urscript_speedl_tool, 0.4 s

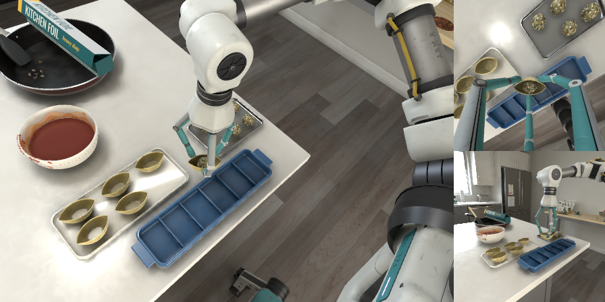R 31 575 373, 0 100 0, 93 0 -37, 44, tips 0 -27 199, 25 15 199, -25 14 200. Base. Camera 656, 12 81 57, 99 -14 0

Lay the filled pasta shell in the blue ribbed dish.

speedl(in_tool([0.074, 0.092, 0.001, 0.00, 0.00, 0.70]), a=5)
rq_move(213)
set_thumb([0.000, 0.000, 0.000])
set_index([0.000, 0.000, 0.000])
set_middle([0.000, 0.000, 0.000])
set_base([0.000, 0.000, 0.000])
